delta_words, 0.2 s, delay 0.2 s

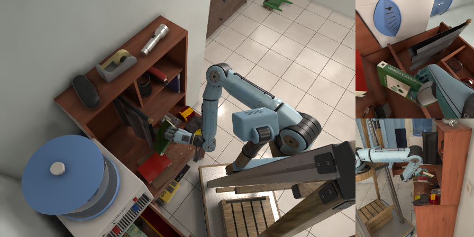R -76 1199 519, -71 52 47, -66 -73 -18, 16, tips 15 32 124, 21 63 124, 4 63 125, -12 62 122, -27 61 109. Camera 1357, -2 89 46, 100 2 0

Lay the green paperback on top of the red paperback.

R left 29 down 39 near 45 tipnear 16 cw 8 tipleft 12 close 15t499535483i500485494m501487494r501494498l500500500
